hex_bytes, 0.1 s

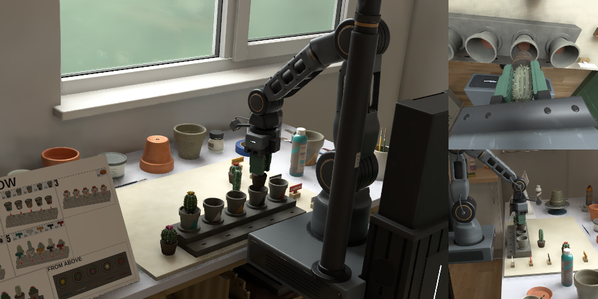R 144 685 1698, 1 100 0, 55 0 84, 25. Base. Camera 846, 2 35 94, 100 -7 0

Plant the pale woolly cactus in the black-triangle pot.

7FE81281D800800800FFF800800800
